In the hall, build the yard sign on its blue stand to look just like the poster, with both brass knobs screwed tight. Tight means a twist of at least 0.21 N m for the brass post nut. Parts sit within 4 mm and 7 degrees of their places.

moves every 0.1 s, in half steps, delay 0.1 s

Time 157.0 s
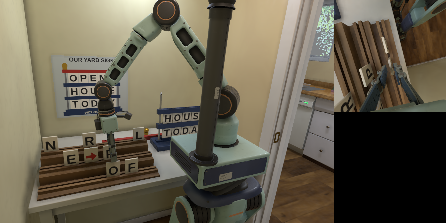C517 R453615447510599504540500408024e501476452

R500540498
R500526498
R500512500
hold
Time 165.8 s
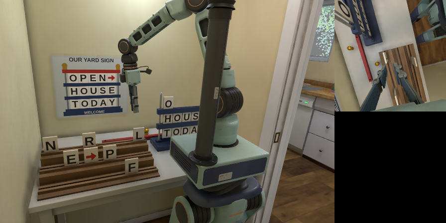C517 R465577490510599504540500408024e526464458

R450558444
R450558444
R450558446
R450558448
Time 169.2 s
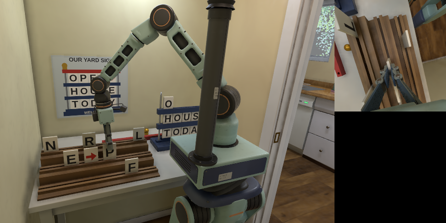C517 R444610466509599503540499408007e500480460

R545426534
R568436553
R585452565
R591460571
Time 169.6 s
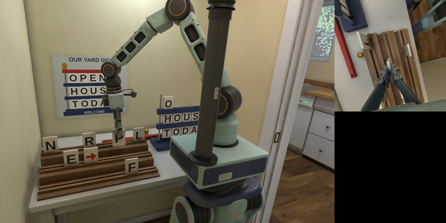C517 R458595477509600503540500408007e517469459

R591460571
R589460571502500498500
R589460571
R591458571
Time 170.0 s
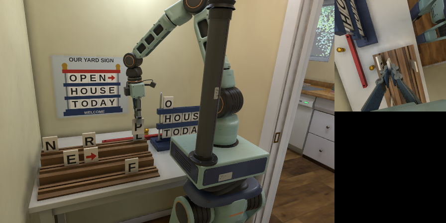C517 R475587491509600504540500408007e529464458

R591460569
R591460569
R589460571
R589460573
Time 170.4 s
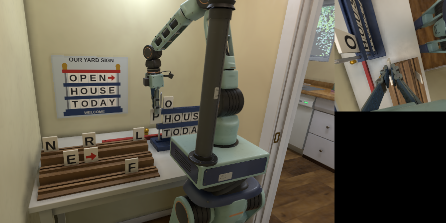C517 R497577509509600504540500408007e542459453

R589460571
R591460569
R587460569
R572468563
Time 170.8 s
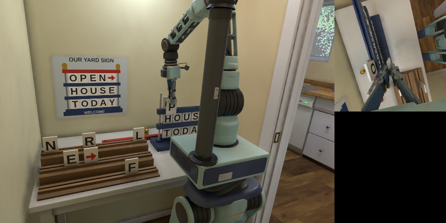C517 R515569523509600504540500408007e547458452

R556476560
R530488559
R510496560
R496502552
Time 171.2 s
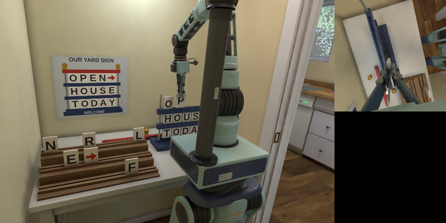C517 R525564538509599504540500408007e548460460

R490504540
R491504522
hold
hold
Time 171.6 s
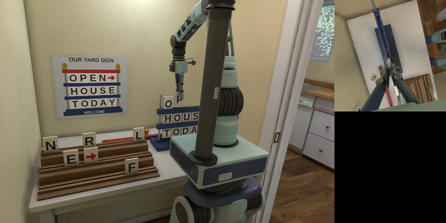C517 R523565544510599504540500408007e546462465

hold
hold
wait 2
R498502498
R494504498
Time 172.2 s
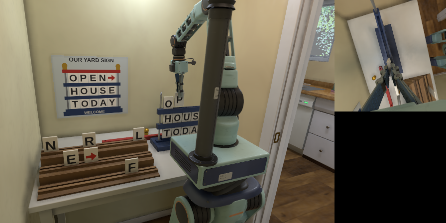C517 R523565543509599505540500408007e546462465

R492506498498500500500
R494508498
R498510500
R500512500
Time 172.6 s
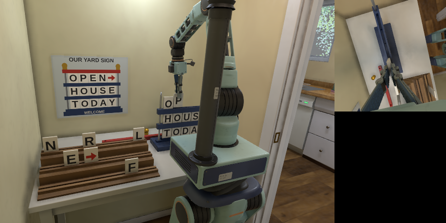C517 R522567543509599504540500408007e546462466

R500512500
R500510500
R500510500
R500510498
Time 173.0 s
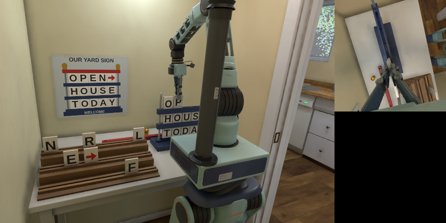C517 R522569543509599504540500408007e545463467

R500510500
R500508500
hold
R500500500
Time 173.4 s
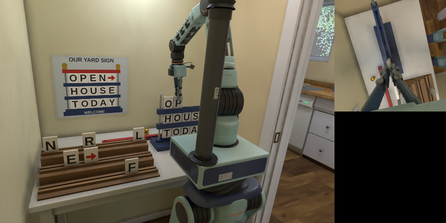C517 R522571543509599504540500408007e545463467

hold
hold
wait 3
R500500500500500500517
hold
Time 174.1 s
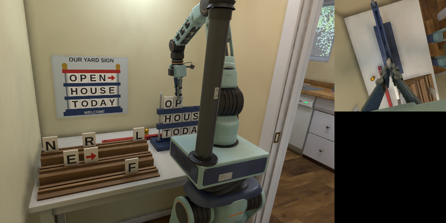C517 R522571543509599504540500408007e545463467

hold
hold
hold
hold
R500478500
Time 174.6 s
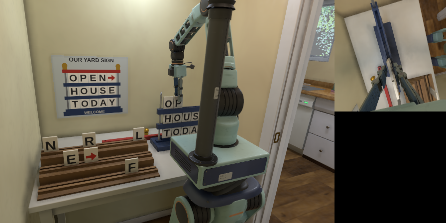C517 R522571543509599504540500408024e545463467

R498450498
R492422492
R479410483
R450428460
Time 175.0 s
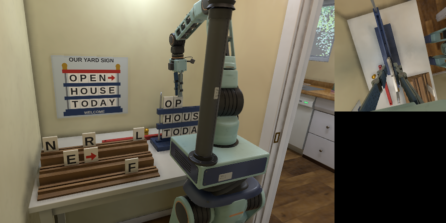C517 R521561542509599504540500408024e546462463

R422458437
R407482425500500498500
R407492423
R407496423
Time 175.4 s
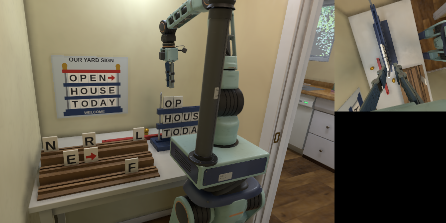C517 R504549528510599505540500408024e544459454

R409500425
R413510429
R420522437
R428532445
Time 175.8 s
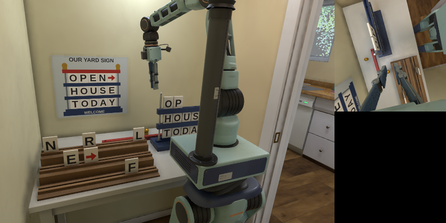C517 R484550511510599504540500408024e540459452

R432540447
R436542448500500502500
R436544450
R436546450
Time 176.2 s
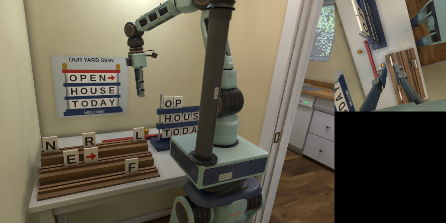C517 R470559499510599504540500408024e533461455

R434544450
R436544450
R436544450
R436544450
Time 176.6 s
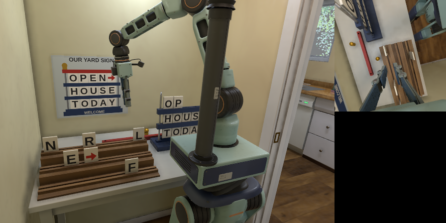C517 R457568490510599504540500408024e526465458

R436544448
R436544450
R436544450
R436546450
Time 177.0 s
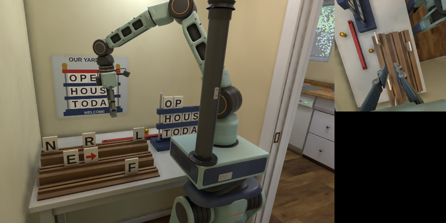C517 R443578479510599504540500408024e514471460

R436544450
R436544450
R436544450
R436544450500498502500
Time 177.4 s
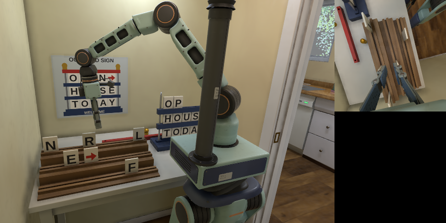C517 R429588467511599504540500408024e500479459

R438544450
R438544450
R440542452
R453534464
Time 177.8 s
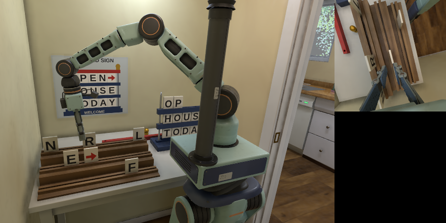C517 R415597456511599504540499408024e488491455

R467522475
R484510489
hold
R500500500
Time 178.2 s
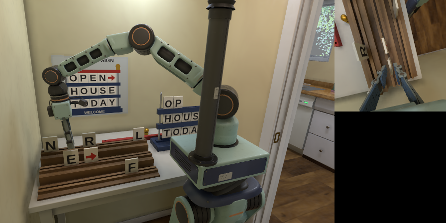C517 R408603450510599504540500408024e481498452

hold
hold
hold
R500514500
R500528500
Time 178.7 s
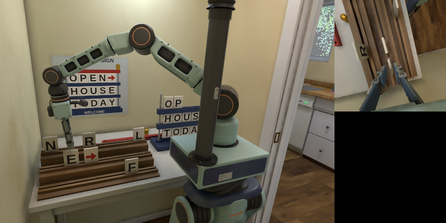C517 R408603450510599504540500408024e481498452

R500536500500502500500
R498536500
R498532498
R498524498
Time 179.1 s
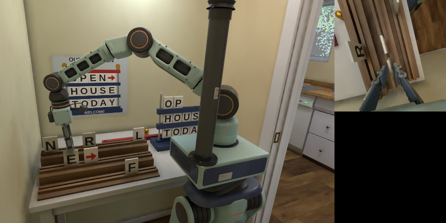C517 R408610450510599504540500408024e479502452

R498514500
R500508500
hold
R502502500
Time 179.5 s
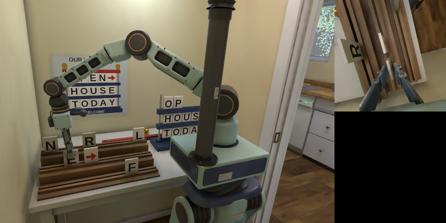C517 R407614450510599504539500408024e478504452

R500502502500500500476
R500500502
hold
hold
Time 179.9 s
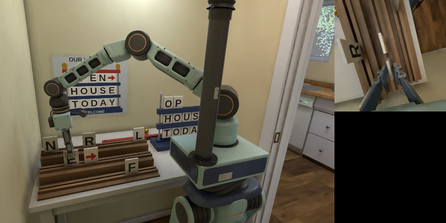C517 R407614450510599504539500408012e478504452

hold
hold
hold
hold
R500476500
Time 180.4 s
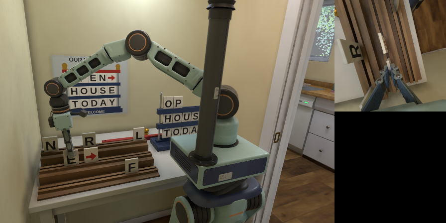C517 R407614450510599504539500408007e478504452

R500450500
R500420500
R502398500
R514388509
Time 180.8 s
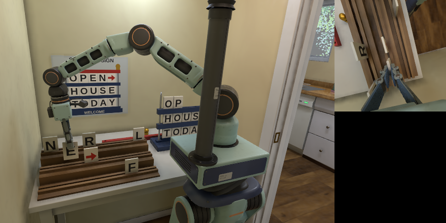C517 R407597450509600504540500408007e483496452

R535398523
R564426542
R586454555
R597474564
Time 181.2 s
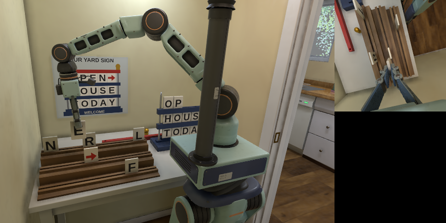C517 R420580458509600504540500408007e497481455

R599486564
R601490564
R601488564
R601488564
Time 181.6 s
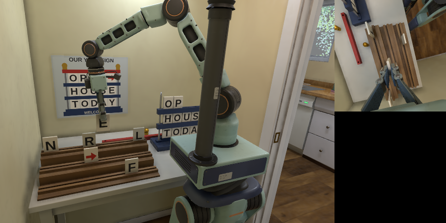C517 R439578471509600504540500408007e510472457

R603490566
R601488566
R599488564
R601488566
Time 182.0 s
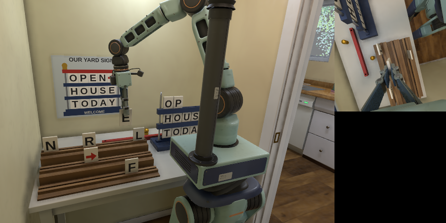C517 R461575486509600504540500408007e526464457

R601488566
R601488564
R601490564
R601490564
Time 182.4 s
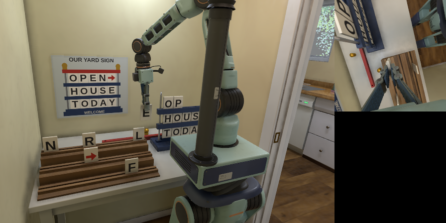C517 R483573501509600504540500408007e538460453

R601488564
R601488564
R601488564
R601490566
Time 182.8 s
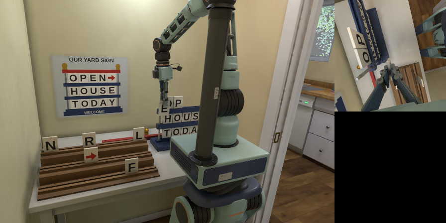C517 R506570515509600504540500408007e545458451

R599490564
R601490566
R597488564
R580490559
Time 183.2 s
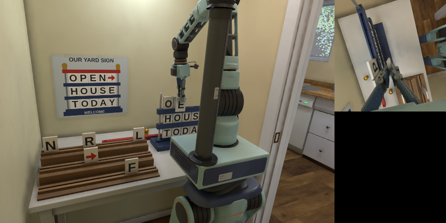C517 R527568530509600504540500408007e549458453

R560492554
R534492555
R514492559
R498494554
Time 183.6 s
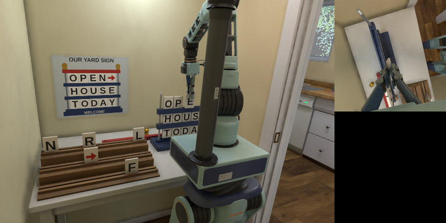C517 R539566543509599504540500408007e550460460

R489496538
R491496520
hold
hold
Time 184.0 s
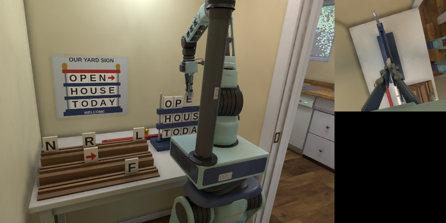C517 R537565550510599504540500408007e549463467

hold
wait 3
R498502500
R494506500
R492508498498498500500
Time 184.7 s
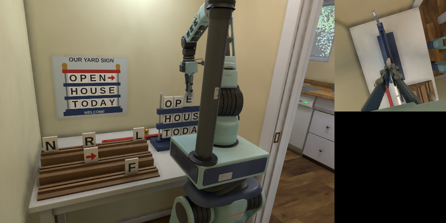C517 R537566550509599505540501408007e549463467

R494508498
R496508500
R498510500
R500510498
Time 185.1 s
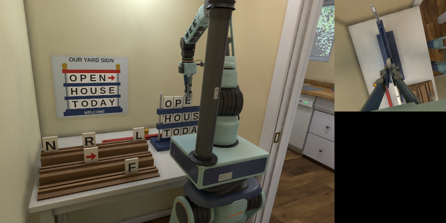C517 R536568549509599504540500409007e549463468

R500510500
R500510500
R500510500
R500510500
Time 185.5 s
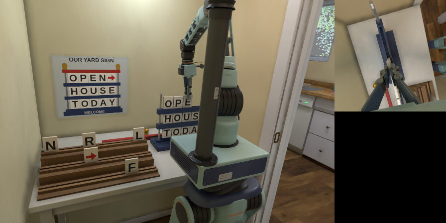C517 R536570549509599504540500409007e548464469

R500508500
hold
hold
R500500500
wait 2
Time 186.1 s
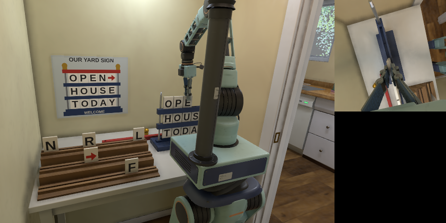C517 R536571549509599504540500409007e548464469

hold
R500500502500500500517
hold
R500500500
hold
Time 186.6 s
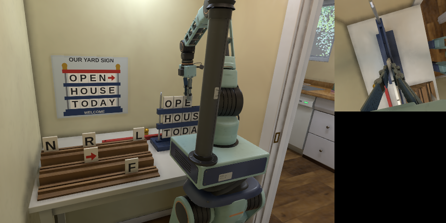C517 R536571550509599504540500409018e548464470

hold
hold
hold
hold
